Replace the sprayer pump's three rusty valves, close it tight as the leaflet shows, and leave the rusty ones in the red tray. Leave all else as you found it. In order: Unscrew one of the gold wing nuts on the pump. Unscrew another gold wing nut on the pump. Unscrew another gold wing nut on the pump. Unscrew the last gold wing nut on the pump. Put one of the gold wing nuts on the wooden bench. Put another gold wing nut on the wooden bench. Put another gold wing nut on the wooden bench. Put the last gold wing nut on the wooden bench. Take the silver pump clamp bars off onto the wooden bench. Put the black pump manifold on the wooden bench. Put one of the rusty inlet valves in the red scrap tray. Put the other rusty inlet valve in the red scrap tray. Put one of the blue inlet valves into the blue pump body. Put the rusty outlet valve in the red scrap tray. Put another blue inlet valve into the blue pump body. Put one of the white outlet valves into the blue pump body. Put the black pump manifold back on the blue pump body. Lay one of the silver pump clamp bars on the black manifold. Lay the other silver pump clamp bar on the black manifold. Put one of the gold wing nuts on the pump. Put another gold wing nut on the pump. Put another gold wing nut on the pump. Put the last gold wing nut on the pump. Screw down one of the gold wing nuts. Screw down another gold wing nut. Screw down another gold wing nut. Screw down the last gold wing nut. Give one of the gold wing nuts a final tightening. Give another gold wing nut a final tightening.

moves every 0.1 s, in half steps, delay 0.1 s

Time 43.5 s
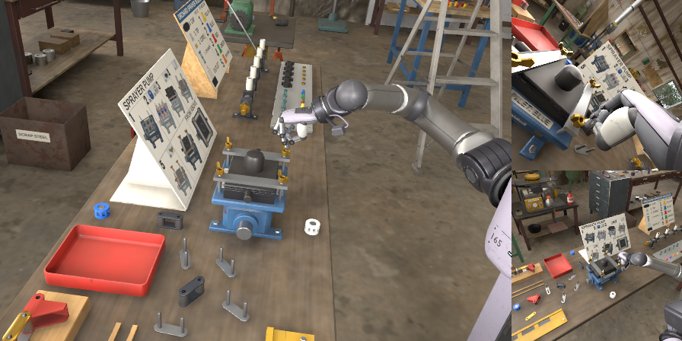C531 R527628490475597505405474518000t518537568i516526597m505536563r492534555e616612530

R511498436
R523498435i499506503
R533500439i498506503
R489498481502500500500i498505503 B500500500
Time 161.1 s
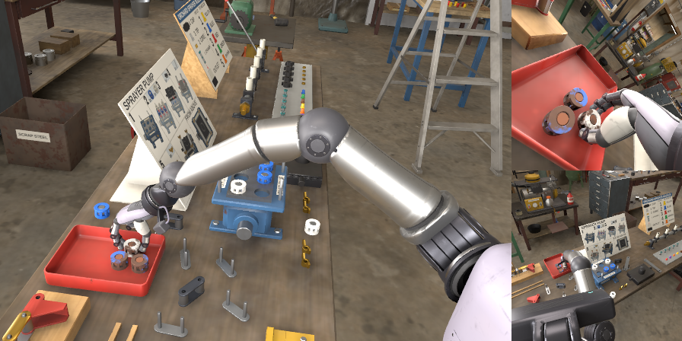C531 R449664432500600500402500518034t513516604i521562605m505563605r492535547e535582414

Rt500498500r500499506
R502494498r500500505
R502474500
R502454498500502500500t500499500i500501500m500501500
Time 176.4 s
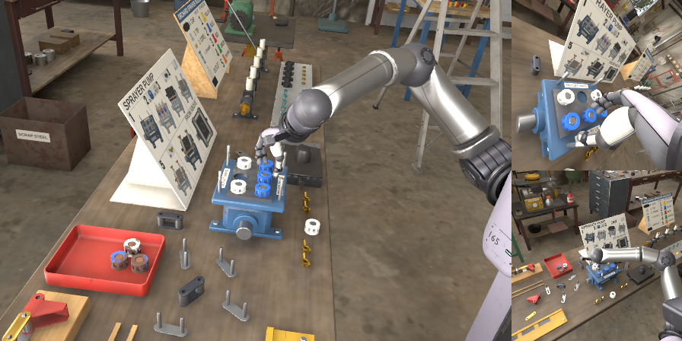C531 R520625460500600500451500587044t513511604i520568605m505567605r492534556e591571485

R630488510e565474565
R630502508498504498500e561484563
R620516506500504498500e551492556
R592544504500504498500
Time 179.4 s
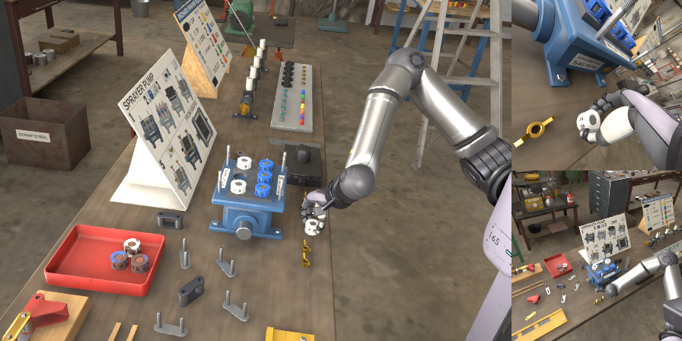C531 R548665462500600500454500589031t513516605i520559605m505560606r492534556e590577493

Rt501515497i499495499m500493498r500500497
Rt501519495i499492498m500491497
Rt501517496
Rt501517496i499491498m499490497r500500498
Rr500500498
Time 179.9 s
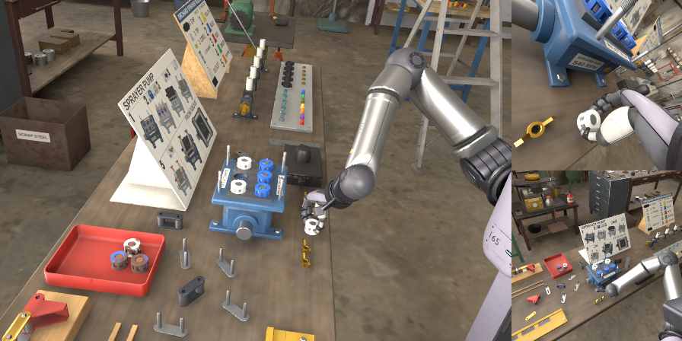C531 R548665462500600500454500589027t513519604i520558605m506559606r492534553e590577493

Rr500500498
Rr500500498
hold
Rr500500498
R500500498
hold
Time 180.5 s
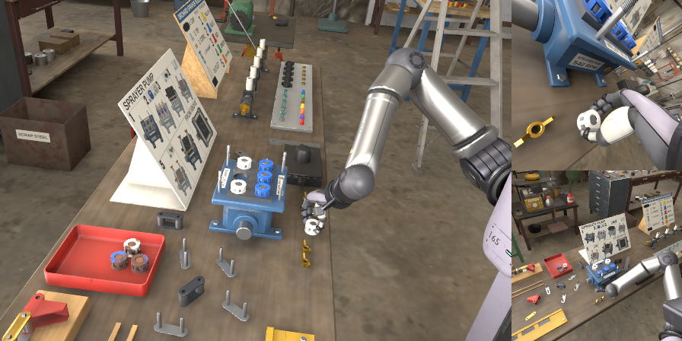C531 R548665462500600500454500589027t512518604i520558605m505558605r492534549e590577493

Rr500501498
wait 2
R502458498e517490517
R502416498r500501500e535476526
R502380498e551464530
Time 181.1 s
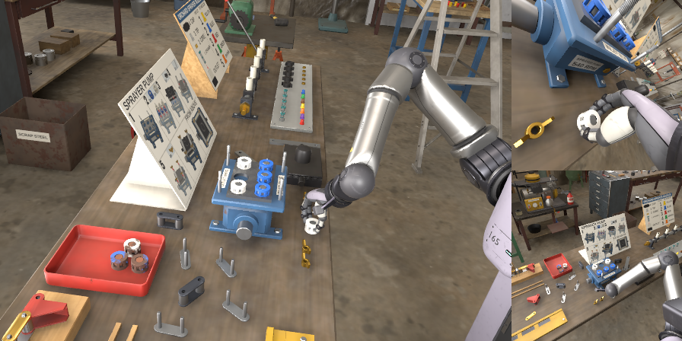C531 R548662462500600500454500589027t512518604i520558605m505558606r492535547e591576494

R502364498e555462527
R502360498
R500362498
R494370500
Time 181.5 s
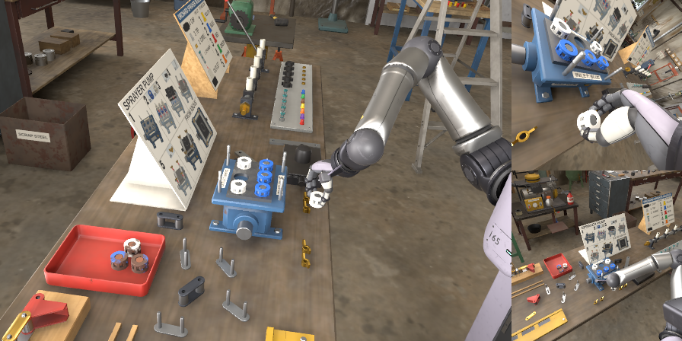C531 R548642462500600500454500589027t512518604i520558605m505558606r492536547e599571498

R480382505e530480501
R447412512e504494494
R413444522500498500500
R383472529
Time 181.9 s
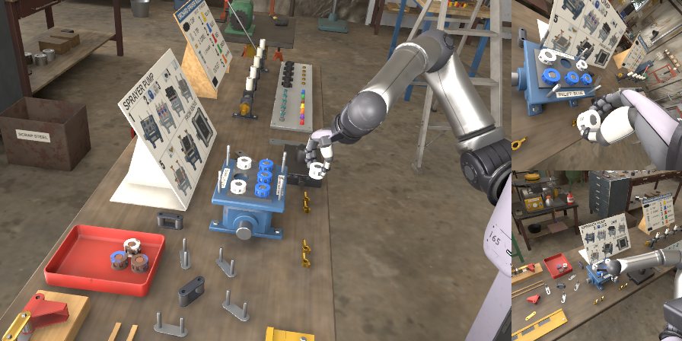C531 R543625463500600500454500589027t512518604i520558605m505558606r492536547e604567499

R364488534500496500500
R358494535e436530457
R356500537502496502500e430540453
R364506536
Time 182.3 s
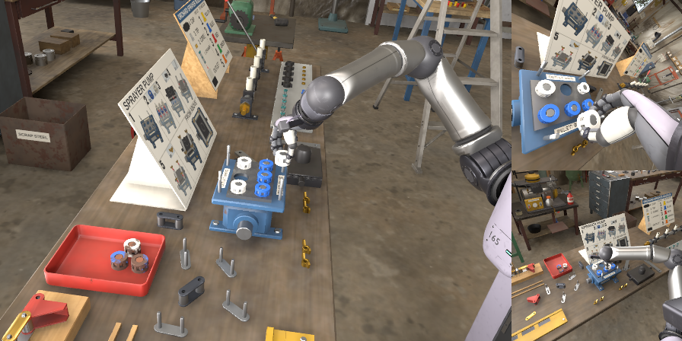C531 R523622468501600499453501588027t512518604i520558605m505558606r492536547e597570493

R380518531502496502500
R415540520
R453558512
R482556505
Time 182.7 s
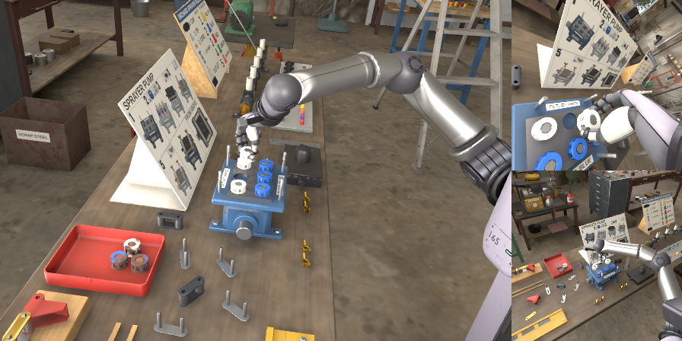C531 R505626473501600500451501587027t512518604i520558605m505558606r492536547e587576485

R496538502
hold
R502508498500500502500
hold
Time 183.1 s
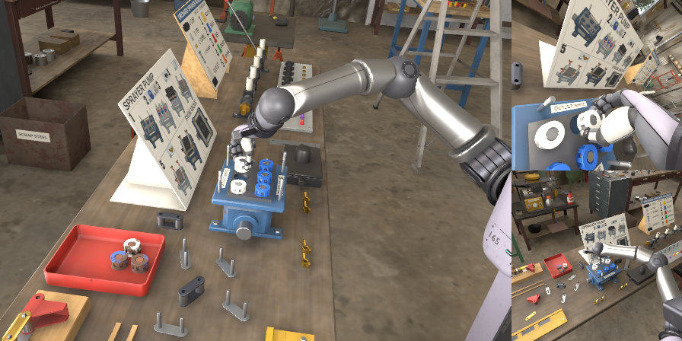C531 R504632474500600500451500587027t512518604i520558605m505558606r492536547e584579485

hold
hold
R502510498
R502522500
R504530500
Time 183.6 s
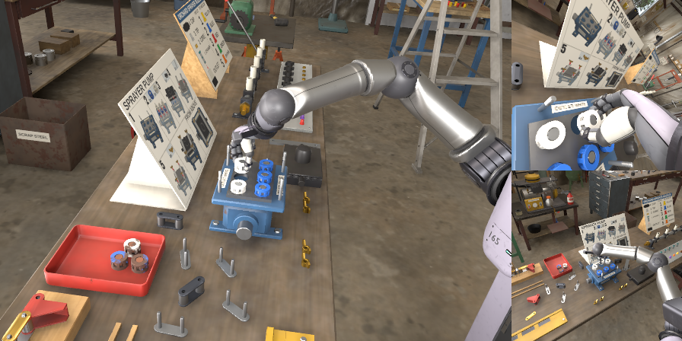C531 R504633474500600500451500587027t512518604i520558605m505558606r492536547e584579485

R504528500
R504524498
R502520498t500513497i499494499m500493498e494512506
R502516498t500505499i500498499m500498499
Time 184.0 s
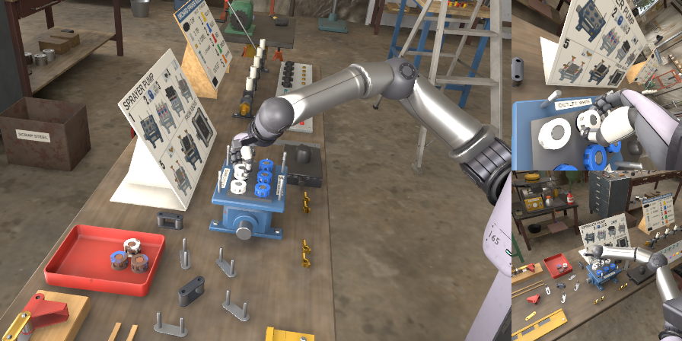C531 R504637474500600500451500587027t512518604i520558605m505558606r492536547e584580486

Rt500499500i500501500m500501500
Rt500498500i500502500m500502500
R502500498t500497500i500503500m500503500
Rt500496500i500504500m500504500
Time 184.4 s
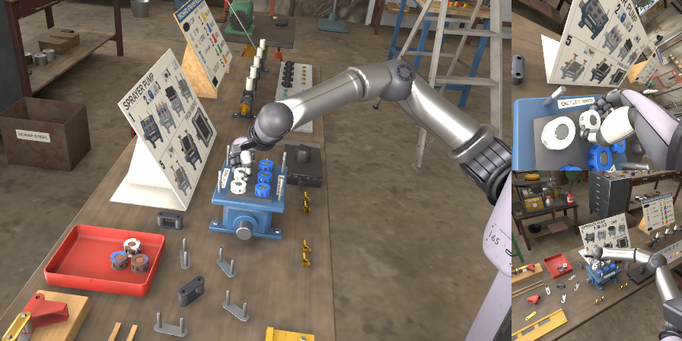C531 R504640474500600500451500587031t512516604i520559605m505560606r492536547e583582486

Rt500495500i500506500m500506500r500499504
Rt501497500m500506500
Rm501505499r500499505
R502492498r500499504
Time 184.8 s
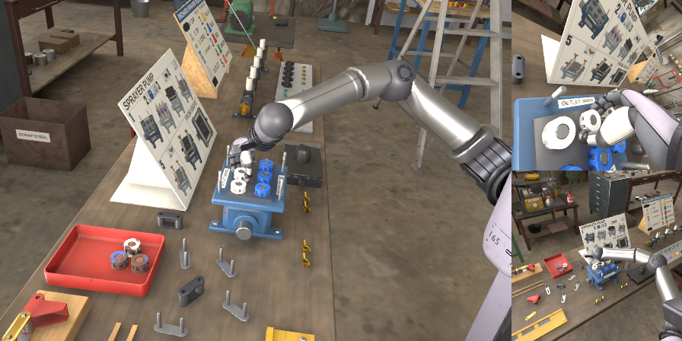C531 R504640474500600500451500587040t512512604i520565605m505565606r492535550e583582486

R502458498m501501500r500499504
R504420500t500496500i500504500m500503500
R512398511t500490500i500511500m500509500
R525402527i500510500
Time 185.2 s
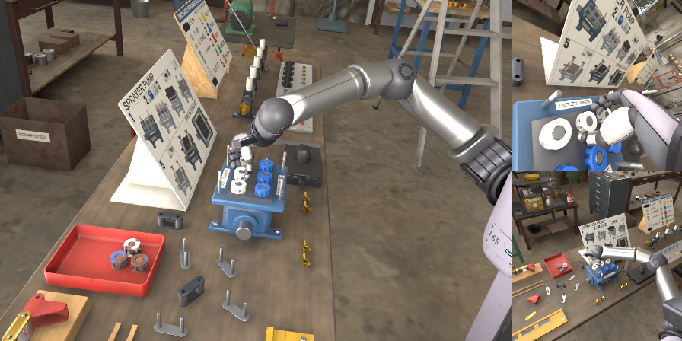C531 R504635474500600500451500587044t513511604i520567605m506568605r492534555e584580486

R545428556m500506500e547474558
R566458583500498500500
R581482604
R589492610
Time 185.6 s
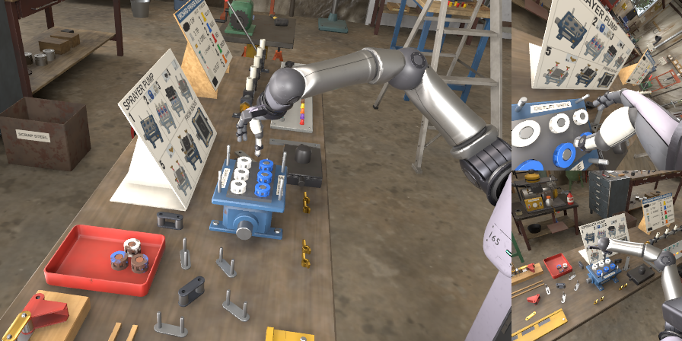C531 R509623481500600500451500587062t513502604i520576605m506576605r492534555e591575492

R591498612
R591498610500498500500e591538614
R591500612500498498500e585574618
R589502612500496498500e577616620
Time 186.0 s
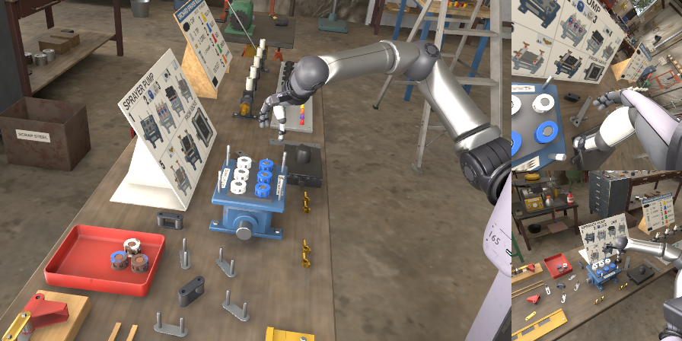C531 R523622499499600500450500587062t513502604i520577605m505577605r492534555e604577510

R589502610e559660609
R587502610e546690588
R585508606
R579520600
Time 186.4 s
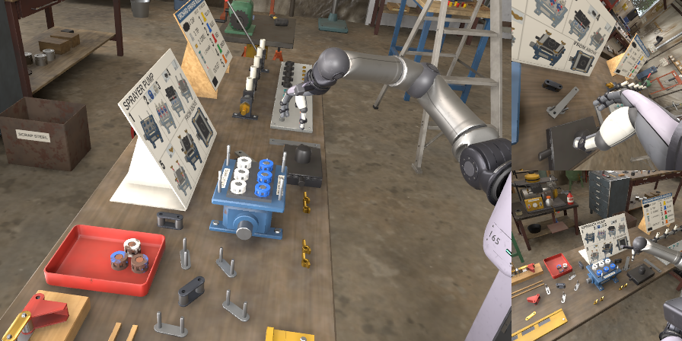C531 R536622516499600499448500585062t513502604i520577605m505577605r492534555e615598528

R561550577502502498500e537634520
R540582548e540604510
R521608527e548570508
R511612513e546550506
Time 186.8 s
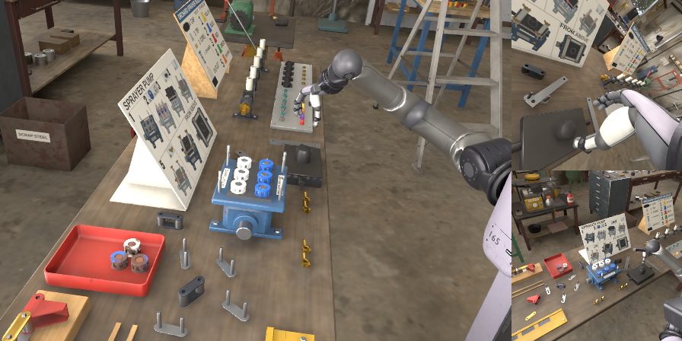C531 R546628529499600499447500585062t513502604i520577605m505577605r492534555e620621533

R506588506e534532504
R504556500e524518503
hold
hold
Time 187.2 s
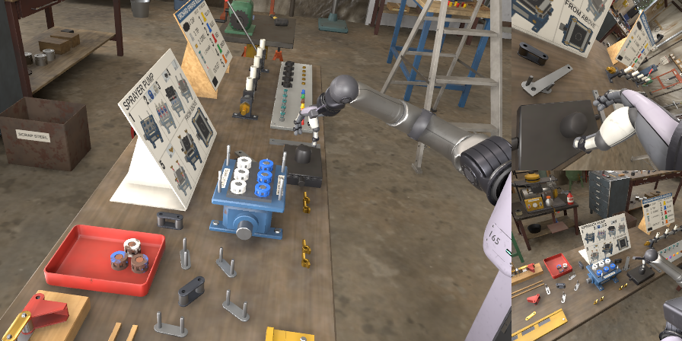C531 R547643531500600500448500585062t513502604i520577605m505577605r492534555e626628534

hold
hold
hold
R500516500500496500500
R498532500500494500500
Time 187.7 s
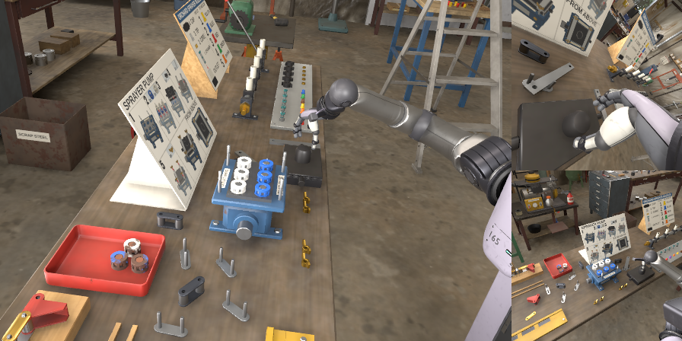C531 R547644531500600500448500585062t513502604i520577605m505577605r492534555e627628534

R500546500
R500550498
R500550498
R500546498t500505500i500496500m500496500
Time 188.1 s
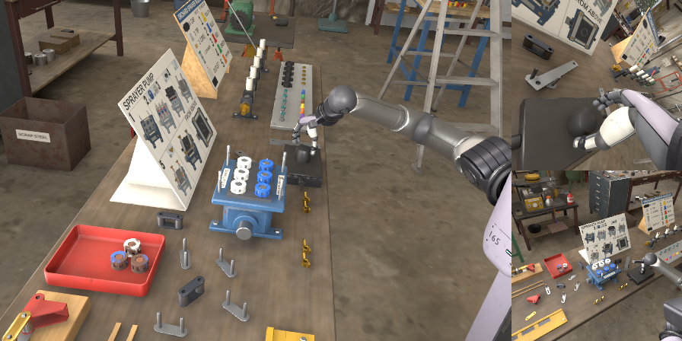C531 R547650531500600500446500584062t513502604i520577605m505577605r492534555e629630534

R500536498t500506500i500495500m500495500
Ri500495500m500495500
Rt500505500i500495500m500495500
Rt500505500i500495500m500495500
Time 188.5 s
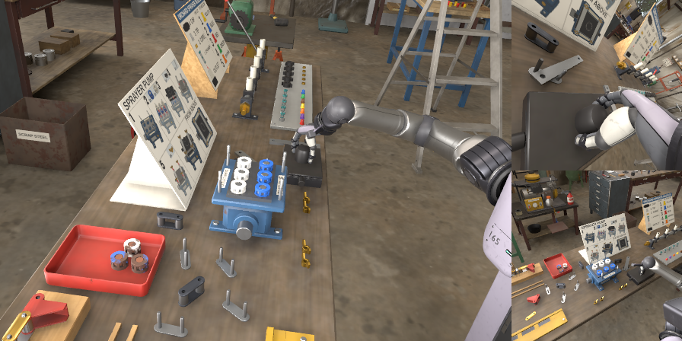C531 R547657531500600500446500584053t513507604i520572605m505572605r492534555e630632534

R500500498i500495500m500495500
Rt500505500i500495500m500495500
Ri500495500m500495500
Rt499500500i500499500m500499500
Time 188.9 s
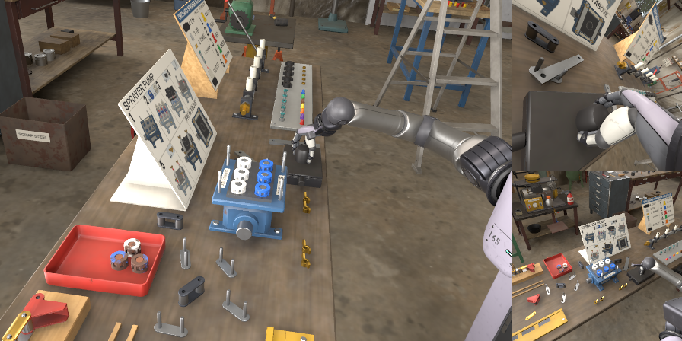C531 R547657531500600500446500584042t513512605i520566605m505566605r492534555e630632534

Rt500508499i499496499m500497499
Rt501517497i499493499m500493498r500500498
Rt502522495i499490498m500490497
Rt502521496i499490499r500500497
Rt502521495i499488498m499489497
Rt502521496r500500498
Rr500500498
Rr500500498
hold
Rr500500498
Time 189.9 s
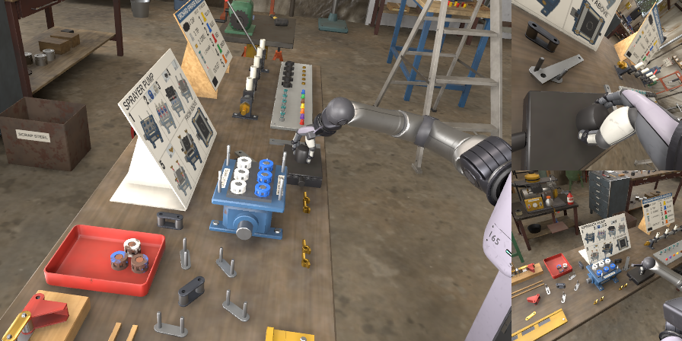C531 R547657531500600500446500584039t513514604i520565605m505565605r492534550e630632534

R500496498
R500488498
R500476498r500501499
R500448498
R502420496
R502398496
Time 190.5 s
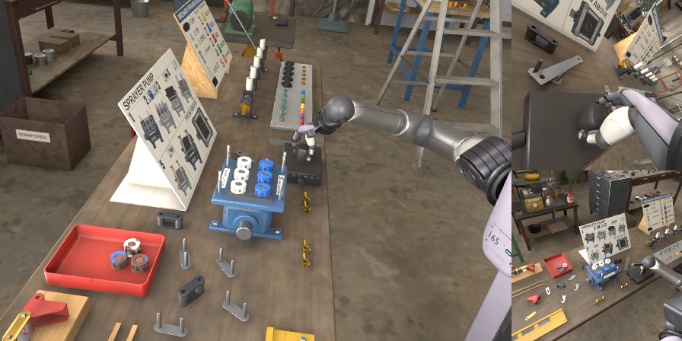C531 R547655531500600500446500584039t513513604i520565605m505565605r492535548e630632534

R502390496t501522495m500490498r499501499
R500388498
R502390498
R502388498
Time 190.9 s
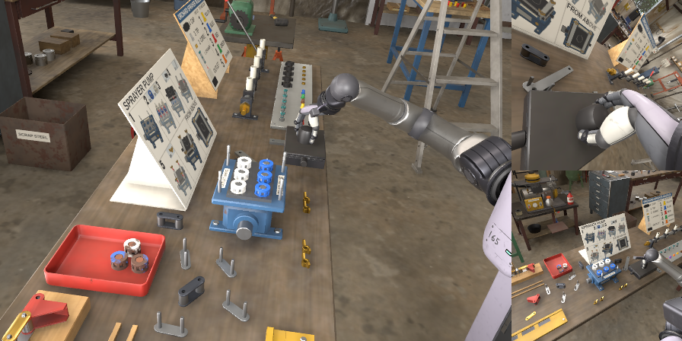C531 R547639531500600500446500584039t513514604i520565605m505565605r491535547e626626534

R502390496
R496396492
R491406482
R480428463
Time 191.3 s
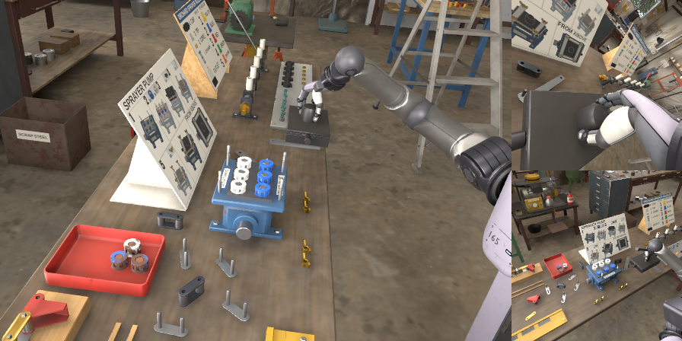C531 R547623531500600500446500584039t513514604i520565605m505565605r491536547e621618533

R467452442
R455472424
R448486414
R446492407
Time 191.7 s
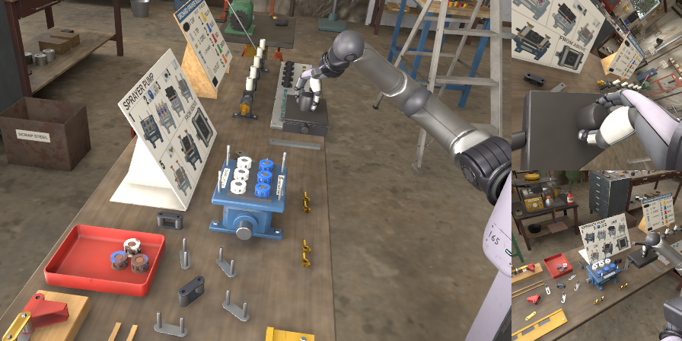C531 R542614524500600500446500584039t513514604i520565605m505565605r491536547e615608531

R444496405
R444496405500502502500
R444496405
R444496405
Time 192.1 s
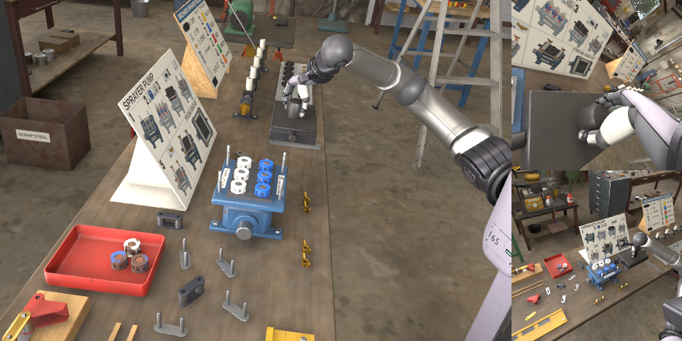C531 R534614510500600500446500584039t513514604i520565605m505565605r491536547e608599525

R444494405
R444494405
R444494405
R444496405
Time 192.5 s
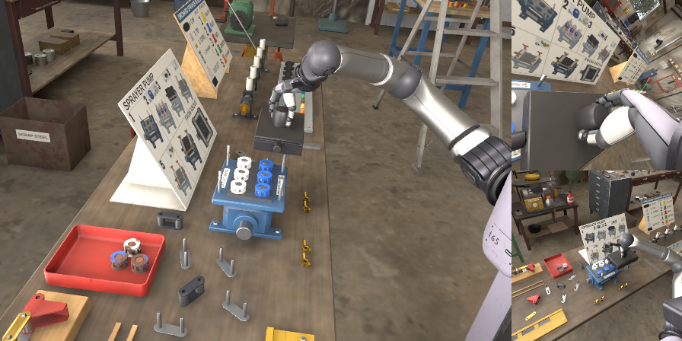C531 R524614496500600500447500585039t513514604i520565605m505565605r491536547e599590516

R444496405e442478421
R446498407
R450502414
R465516436
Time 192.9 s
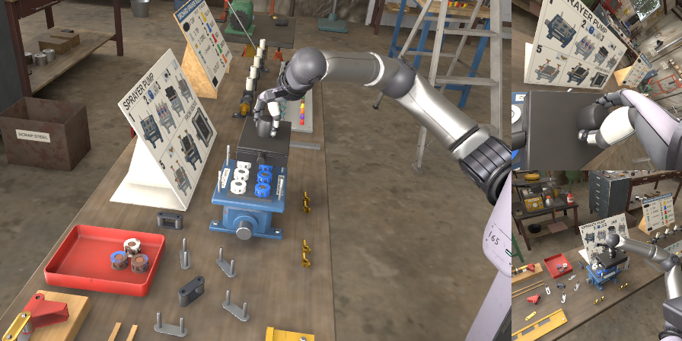C531 R515614481500600500447500585039t513514604i520565605m505565605r491536547e590586503

R480530459
R493544482
R500548492
R502540496
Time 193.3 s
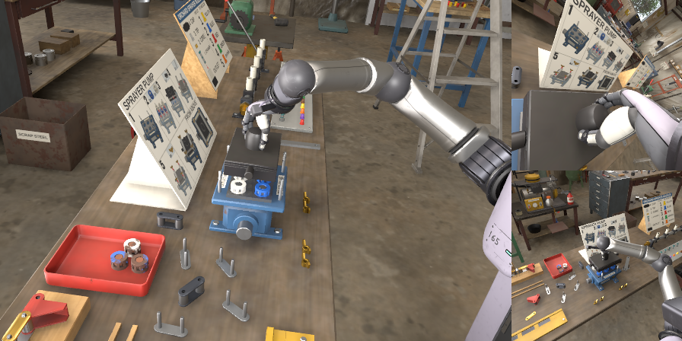C531 R510619473500600500447500585039t513514604i520565605m505565605r491536547e585586497

R504526498
R504512498
hold
hold
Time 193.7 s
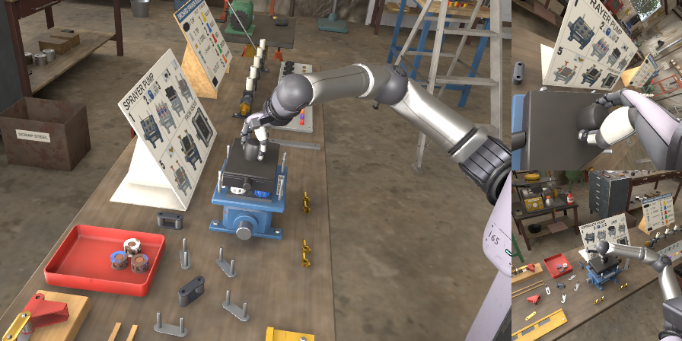C531 R510625473500600500447500585039t513514604i520565605m505565605r491536547e585588498

hold
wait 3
R504492498
hold
hold
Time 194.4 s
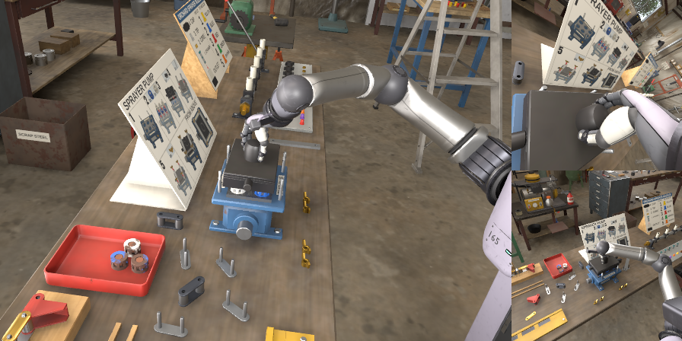C531 R510625473500600500447500585039t513514604i520565605m505565605r491536547e585588498

R506498498
R508504496500500498500
R508510498
R506512498
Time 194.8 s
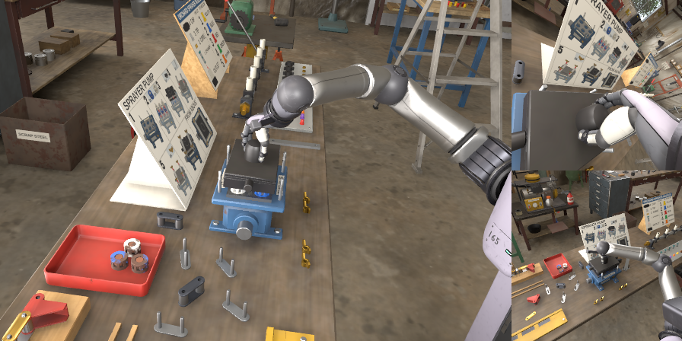C531 R511625473500600500447500585039t513514604i520565605m505565605r491536547e585588498

R504514498
R502514498e496514504
hold
hold
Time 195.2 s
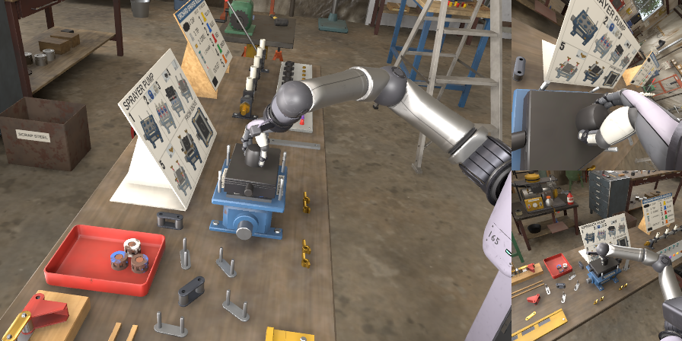C531 R511628473501600500447500585039t513514604i520565605m505565605r491536547e585589498

R504498498
hold
hold
hold
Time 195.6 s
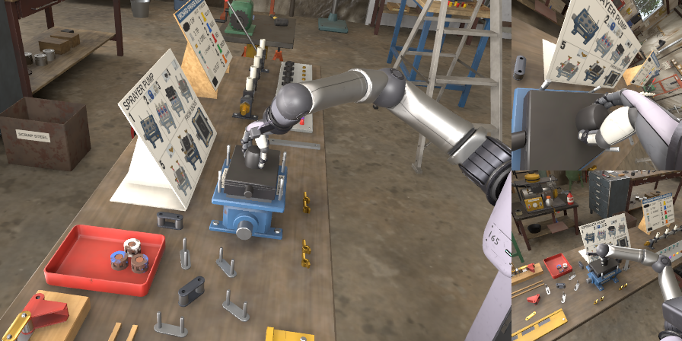C531 R511629473501600500447500585039t513514604i520565605m505565605r491536547e584590499

R502498498
R502500498502498500500
R502504498
R502508498
R502510498
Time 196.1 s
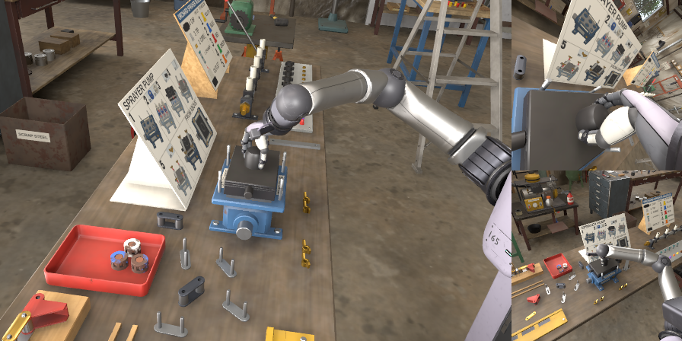C531 R511630473501600500446500584039t513514604i520565605m505565605r491536547e584591499

R502512498
hold
R504502498
R504498498m501489497r500501500
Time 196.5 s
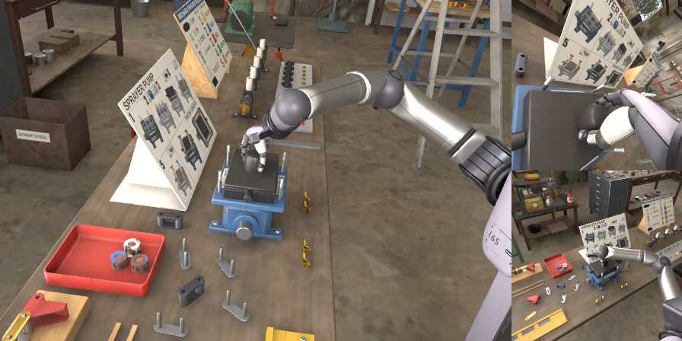C531 R511632473501600501446500584039t513514604i520565605m505565605r491536547e584591499

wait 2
Rt500511499i499494500m500494499
Rt499500500i499500500m499500500r500499500
Rt500499500i500501500m499501500
Rt500498500i500503500m499503500
Rt500497500i500504500m500504500
Rt500492500i500508500m500508500r500499502
Rt500493500i500505500m500506500r500499504
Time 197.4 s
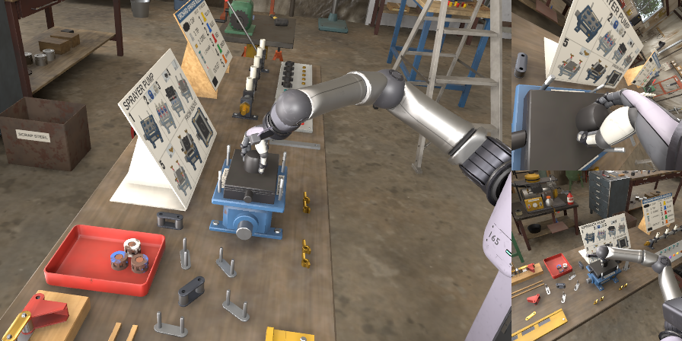C531 R511632473501600501446500584047t513510605i520570605m505569605r491536547e584591499

Rt500496500m500503500r500499504
Rr501499505
Rr501499504
Rr500500504
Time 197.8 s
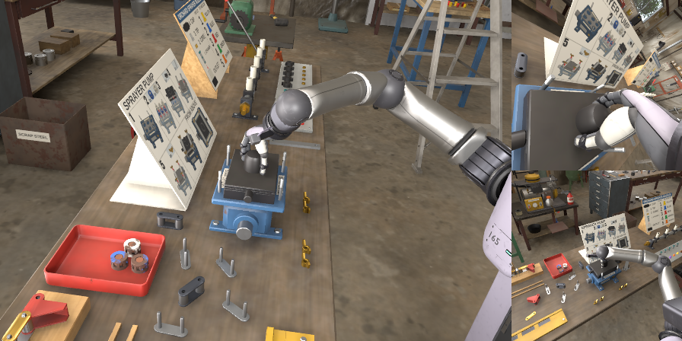C531 R511632473501600501446500584056t513505605i520574605m505574605r491534552e584591499

Rr500500502
hold
R500500498
hold
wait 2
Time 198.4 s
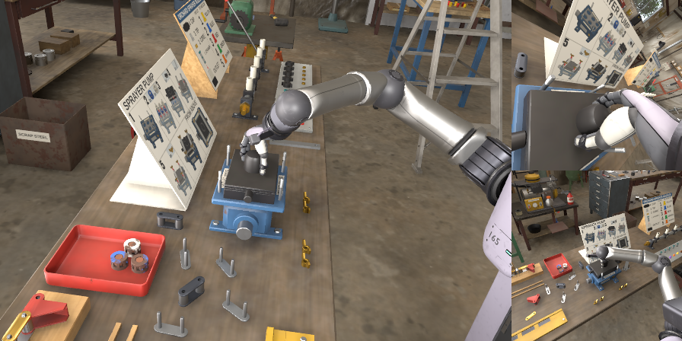C531 R511632473501600501446500584056t513505605i520574605m505574605r492534555e584591499

hold
R502464498
R502434500t500504500i500496500m500496500
R506416508500494500500t500511500i500488500m500488500
R509422520500488500500t500511500
